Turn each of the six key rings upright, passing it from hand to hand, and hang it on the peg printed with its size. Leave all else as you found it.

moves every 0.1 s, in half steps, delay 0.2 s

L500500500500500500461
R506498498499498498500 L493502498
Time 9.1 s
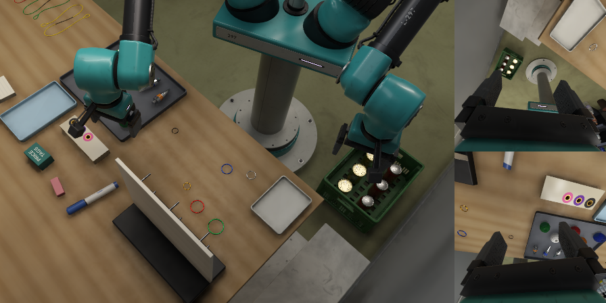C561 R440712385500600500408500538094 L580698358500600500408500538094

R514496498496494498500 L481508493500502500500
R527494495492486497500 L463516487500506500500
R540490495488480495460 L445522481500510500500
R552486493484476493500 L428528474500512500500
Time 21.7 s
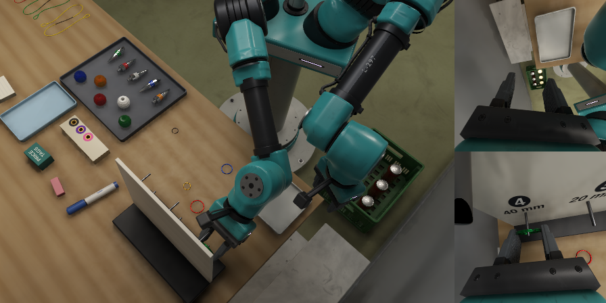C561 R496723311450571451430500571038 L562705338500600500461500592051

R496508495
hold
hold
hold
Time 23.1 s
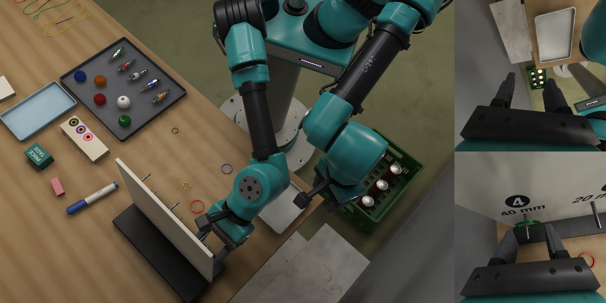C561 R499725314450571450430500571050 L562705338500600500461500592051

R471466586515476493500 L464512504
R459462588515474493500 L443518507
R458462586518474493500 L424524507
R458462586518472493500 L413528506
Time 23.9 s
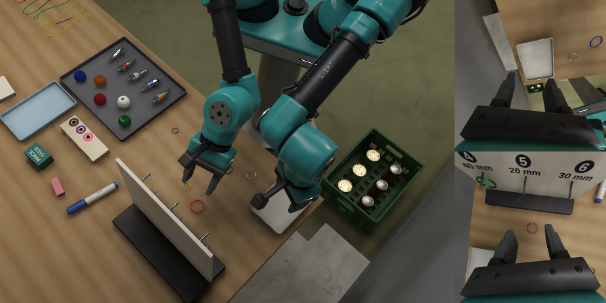C561 R489711351474584452410496543050 L537713340500600500461500592051

R456460587518472493500 L403532509
R459462588516472491500 L407532508
R461462583516474491500 L407534508
R464466575516476494500 L407540508
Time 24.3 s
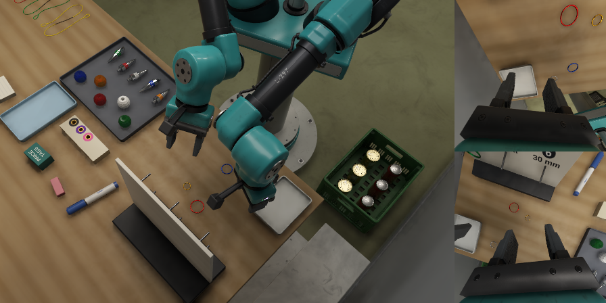C561 R480702370487590459403496523050 L516720342500600500461500592051

R471472562512480495500 L414546507
R480480544509486495500 L426550506500500500500
R487488524506492498500 L444546503
L464536501
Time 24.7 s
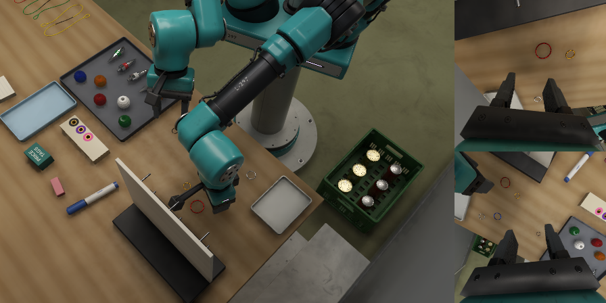C561 R473696385497594466400499507050 L497729344500600500461500592051

L480522501
R500500500 L491512502
hold
hold
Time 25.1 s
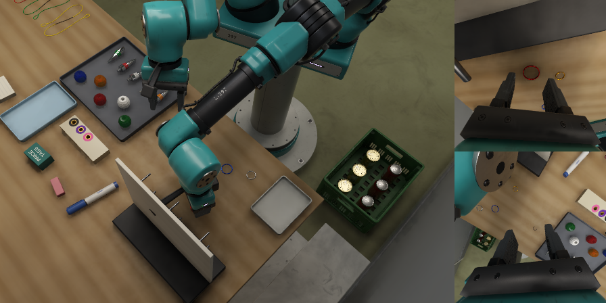C561 R472695387498595467400500505050 L490736344500600500461500592051

hold
L500500500
L499502498
L500512500
L500522500
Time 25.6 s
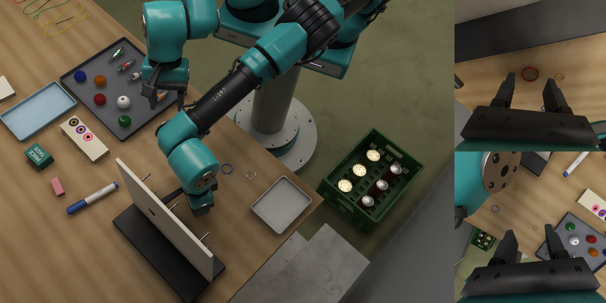C561 R472695387498595467400500505050 L490736344500600500461500592051

L502528499
R498500501 L502532499
L500524500
L498516501500500500460
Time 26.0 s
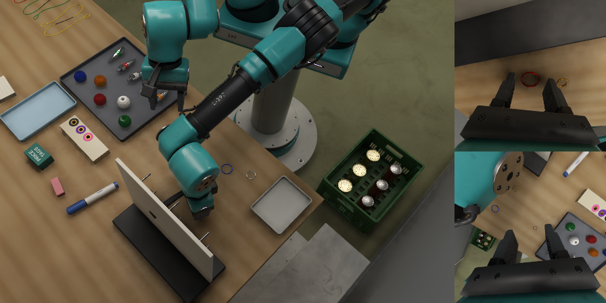C561 R472695387498595467400500505050 L490742344500600500461500592051

L500506500500500500460
L502504499500500500460
hold
hold
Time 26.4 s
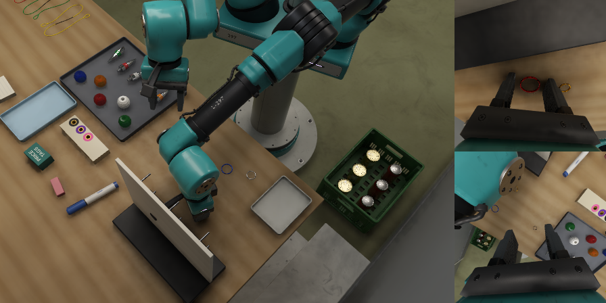C561 R472695387498595467400500505050 L490743344500600500461500592052

L500504500500500500460
L498504501500500500465
hold
hold
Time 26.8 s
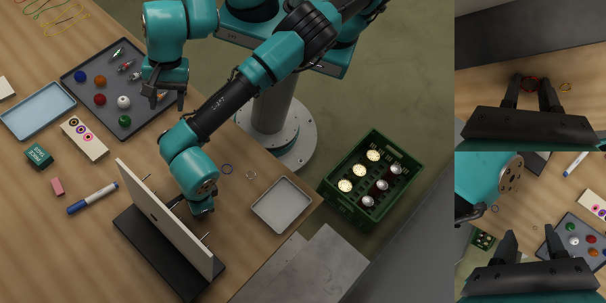C561 R472695387498595467400500505050 L490743344500600500461500592034

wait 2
L498494501503498503500
L500482503508498506500
L504466505516496510500
L508458509523496515500
L512458514528496521500
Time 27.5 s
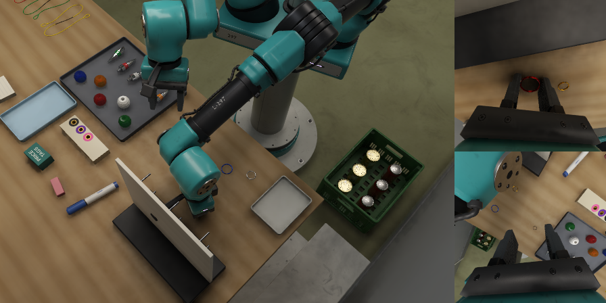C561 R472695387498595467400500505050 L490741345497600504460495591034

R502500499 L515462514531494521500
R506502495499496498500 L519466516533494520500
R515504490496490498500 L521470516533494520500
R528508484490484498500 L521470516532494522500
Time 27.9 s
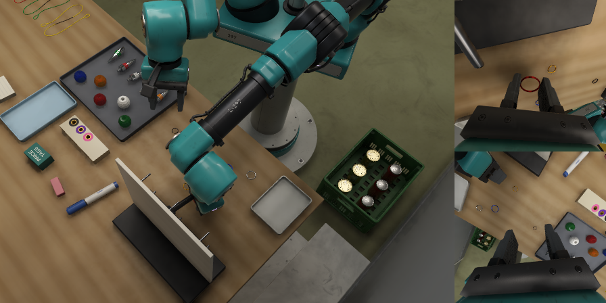C561 R472695387499594467400500504050 L492732347483595524458471586034

R540510476486476496500 L521470516532494522500
R548512473484470493500 L521468516533494520500
R553514470482468492500 L521468516533494520500
R555512469482468492500 L521470516532494522500
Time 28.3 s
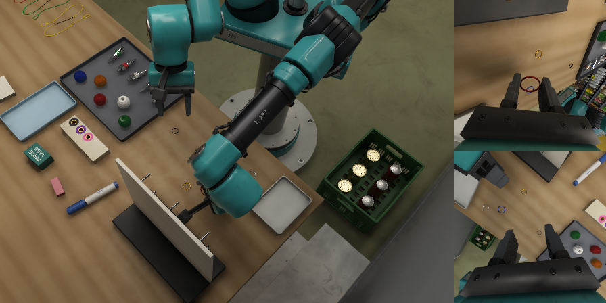C561 R479697383506592460401502490050 L497726351467583544461445574034

R555512469481468493500 L523470515532494522500
R555514469481468493500 L523468515534494521500
R553512470482468492500 L523468515533494520500
R555512469482466492500 L523468515531494521500
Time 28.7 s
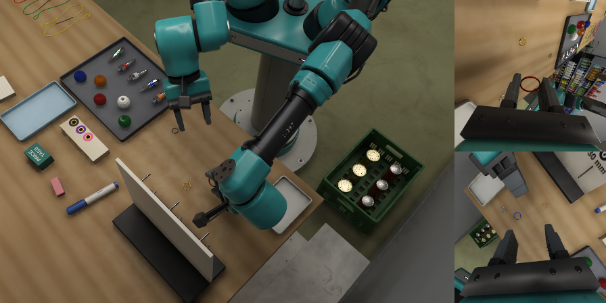C561 R491700376522585451406504466050 L502719354453565560468424557034

R552512471482468494500 L523468515531494521500
R550512473484470493500 L523468512534494521500
R544510478485472495500 L523468512533494520500
R533508483488478495500 L523468512531494521500
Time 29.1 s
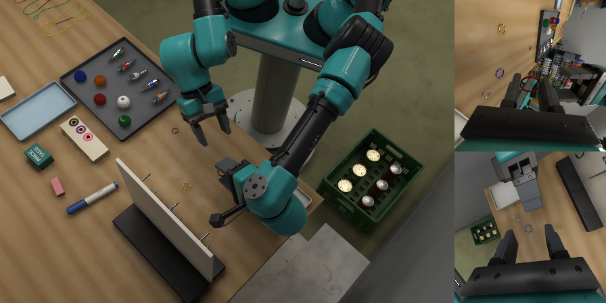C561 R502703369538577448417503444050 L506712357442541570479409536034

R524504488492486497500 L523468512531494521500
R512502492496492498500 L521474509528494518500
L518476508523496515500
L514480507518496511500
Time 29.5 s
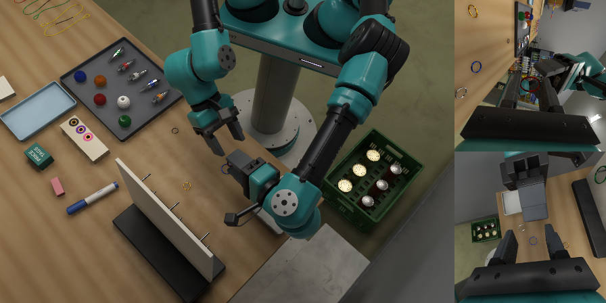C561 R509704366547571448426500433050 L511705360434515574492401512034

R500500500 L511486504513498510500
L506492500
hold
hold
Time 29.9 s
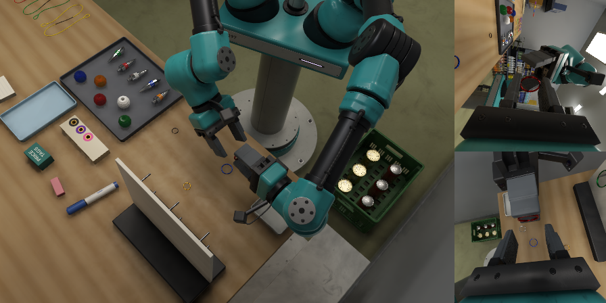C561 R509704366548571448427500432050 L514701361432500573500400500034

hold
R506500495
R511500488
R515502484
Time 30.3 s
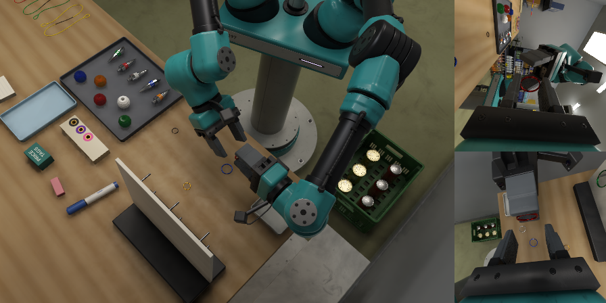C561 R509704365548571448427500432050 L514701361432500573500400500034

R517502483
R512500487 L501500502
R506498492500500500460
R502500496500500500460 L500500500
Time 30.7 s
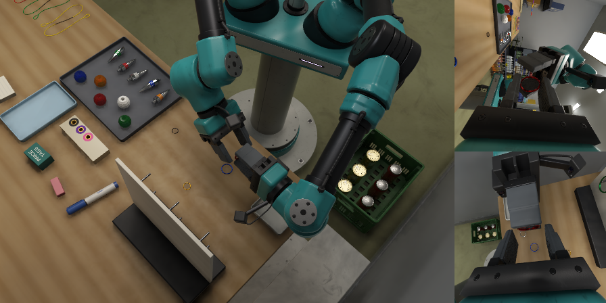C561 R513704362548571448427500432050 L514701361432500573500400500034

R503500497500500500460
R502500499500500500463
hold
hold
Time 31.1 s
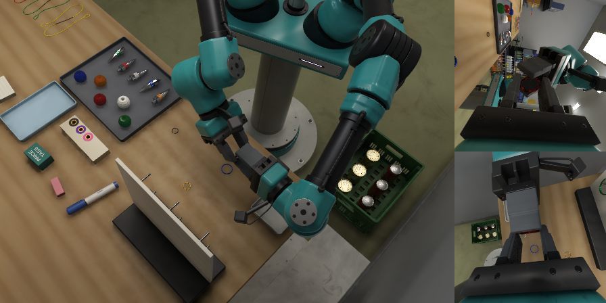C561 R513704361548571448427500432034 L514701361432500573500400500034

hold
hold
L498500501500498500513
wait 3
R496500501 L506500495
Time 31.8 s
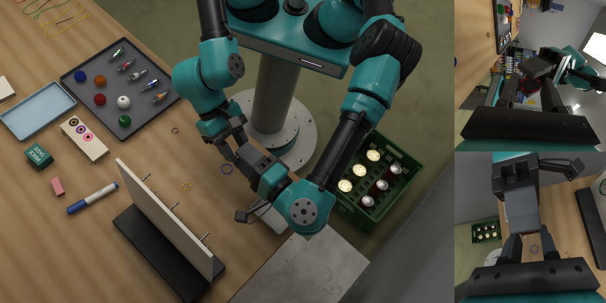C561 R513704361548571448427500432034 L514701361431500573500400500047

R490500503503504500500 L514500485499500498500
R488500495508512501500 L530502474495500494500
R490498479514520501500 L550504466487500488500
R493498464515526503500 L558506469479500481500
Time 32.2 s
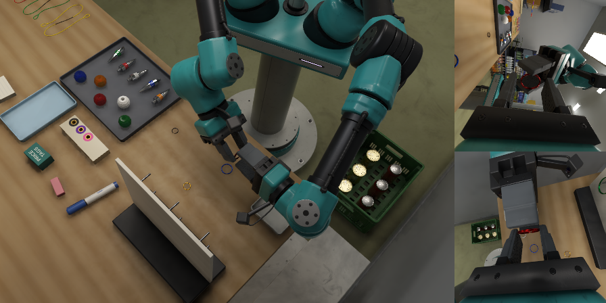C561 R512704362547572448425501434034 L516701359431502573499400501047

R493498458517530504500 L554506486475500477500
R495496457517534504500 L548506501474500475500
R493496458515536505500 L546506511472500474500
R492496460514536507500 L543506513472500474500
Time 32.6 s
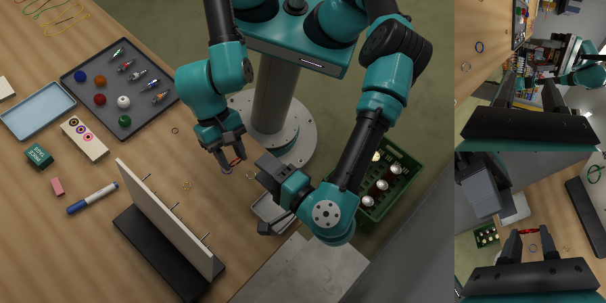C561 R510704354535579450413507451034 L528703354433523571484403517047

R495496460511536507500 L543506513471500472500
R493498461508536509500 L542508512474502472500
R492496462505536509500 L543506513474502472500
R493496464504536507500 L542506512472500474500
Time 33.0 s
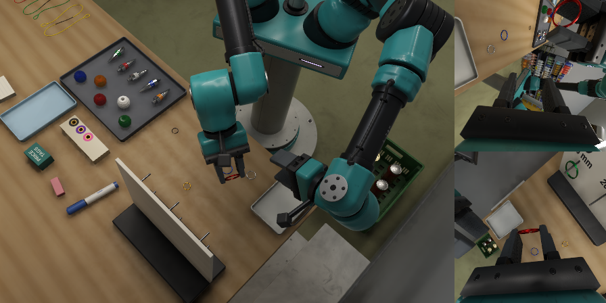C561 R508703345518585451403507476034 L538704356440550563466413536047

R493496464502538509500 L543504513471500472500
R493496464499538508500 L544506512471500472500
R493496464497538508500 L543504510472500474500
R491496465495538510500 L543504510472500474500
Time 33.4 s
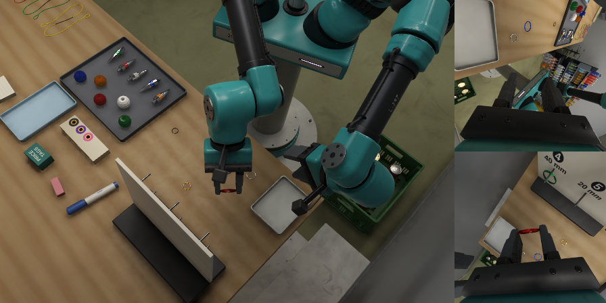C561 R507702337499587451400501504034 L547706359453572551451431553047

R493496467492536509500 L543504510472500474500
R496494467491536508500 L546502511471500472500
R494494465488536508500 L546502511472500474500
R493496467485534507500 L546502511472500474500
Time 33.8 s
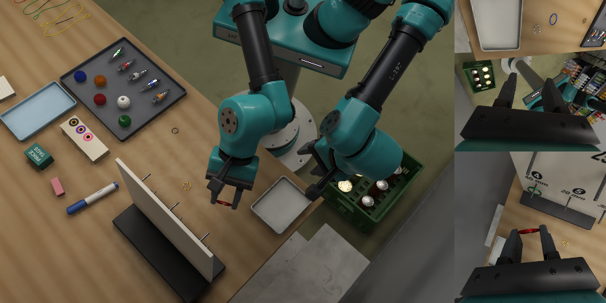C561 R505701330480584450405496531034 L557707361468589533439454565047

R491496468484534506500 L544502512472500474500
R492494470484532506500 L540502510474500475500
R495494473484530506500 L536502509478500477500
R495496475487526506500 L529500507482500482500
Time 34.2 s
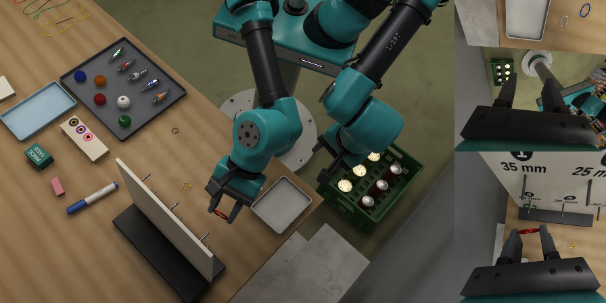C561 R503700323463578449417496555034 L567707364486598514433481572047

R497498479488522505500 L525500505485500486500
R498498486491514502500 L515500503492500491500
R499498493496508501500 L507500502496500495500
R497498497
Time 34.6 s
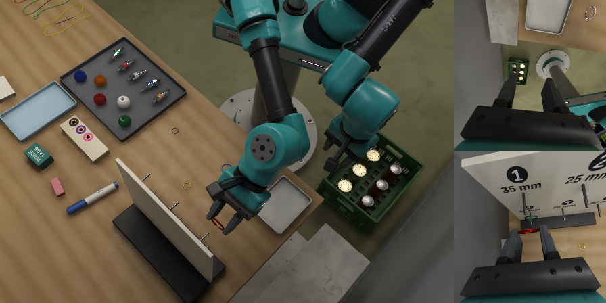C561 R502699318451572450428500569034 L573707365499600501432498573047

hold
hold
hold
R495500494
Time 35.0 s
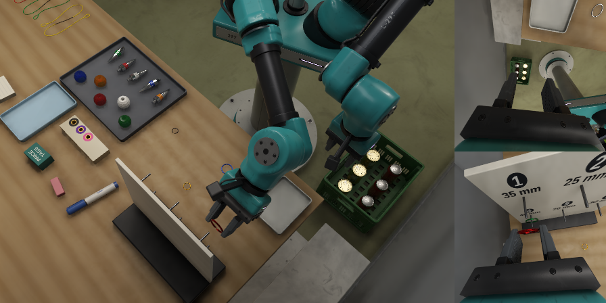C561 R502699317450571450430500571034 L573707365500600500432500573047

R488500486
R480502480
R475500477498500501500
R475502477
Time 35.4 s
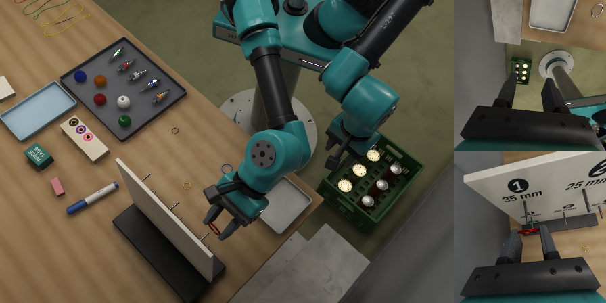C561 R500699314450571450430500571034 L573707365500600500432500573047

R479502478
R486508483
R491512489
hold
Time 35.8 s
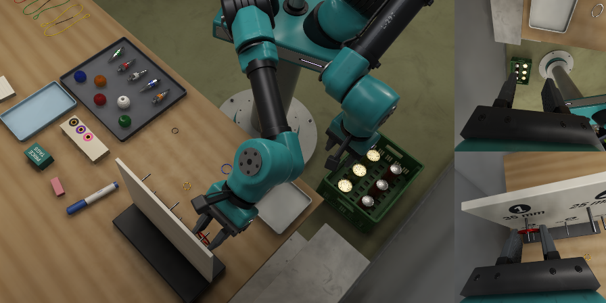C561 R495700310450571450430500571034 L573707365500600500432500573047

hold
hold
R500500500500500500512
hold
hold
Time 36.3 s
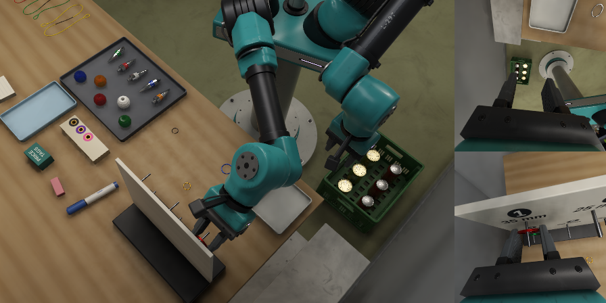C561 R495700309450571450430500571034 L573707365500600500432500573047

hold
R504500502
R511500509
R521500524
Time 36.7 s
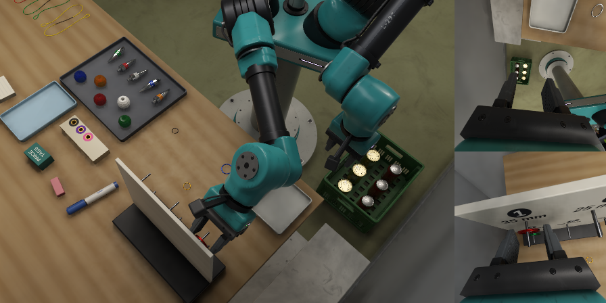C561 R495700310450571450430500571046 L573707365500600500432500573047

R532498541502498499500
R534498552502494499500
R511496562505484496500
R480494569509472495500
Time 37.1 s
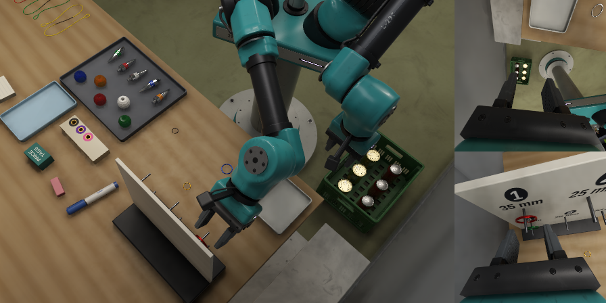C561 R500700316450571450429500570046 L573707365500600500432500573047

R465492572509468495500 L490502501
R461492575509466492500 L477508501
R457492573510464494500 L456514504
R456492575510462494500 L431520506
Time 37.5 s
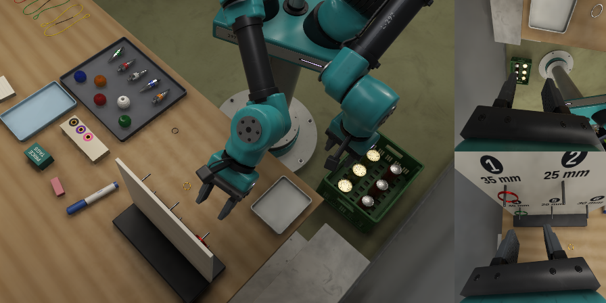C561 R497699331463575445416499555046 L572708365500600500432500573047

R457494573510464494500 L414526507
R457492573509464492500 L407532508
R459492572509464492500 L404532508
R457490573510466494500 L399532508
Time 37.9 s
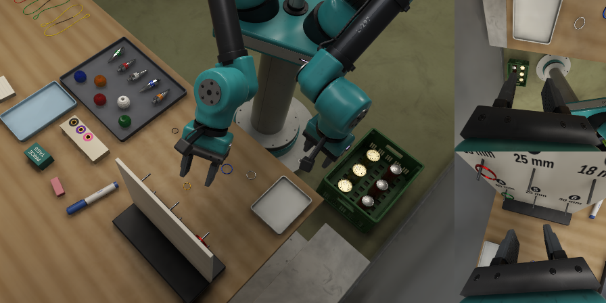C561 R488698347482580443405500530046 L556713366500600500432500573047

R462492569509468495500 L400532509
R462492567509468495500 L400534509
R464494565509468495500 L404536508
R465492567509468495500 L406542507
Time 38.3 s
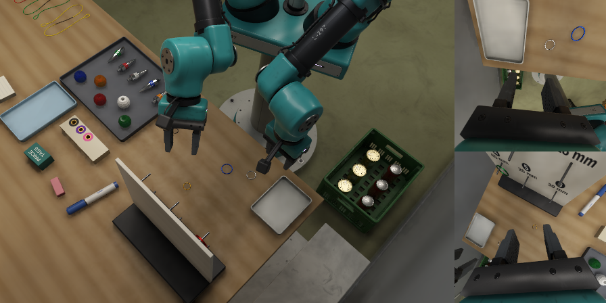C561 R480696363500584445400503505046 L535720368500600500432500573047

R463492571510466494500 L414548507
R462490572510464494500 L424552507
R463490568509468495500 L444544506
R467492563509470495500 L466536503
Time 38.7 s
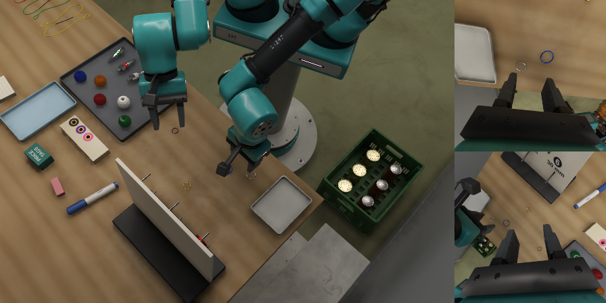C561 R472694378515587452402507481046 L515729370500600500432500573047

R473494549506476495500 L484522500
R479496534505484496500 L493510501
R490498516504490499500
hold
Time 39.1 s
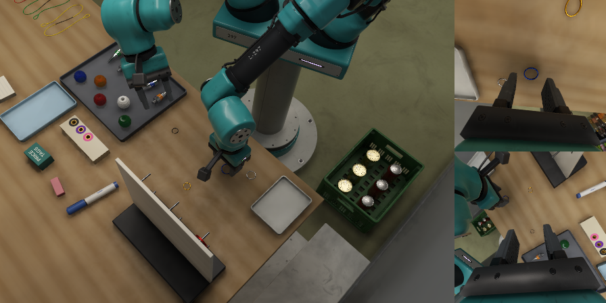C561 R466693391527588461408511463046 L509736371500600500432500573047

hold
hold
L500510500
L500522500
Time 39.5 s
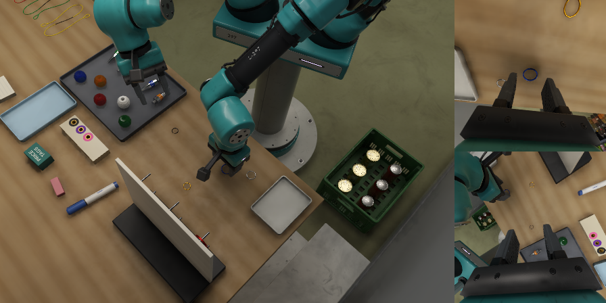C561 R465693392528588463409512461046 L508736371500600500432500573047

L500532500
L500532500
L500524500
L502512499500500500460
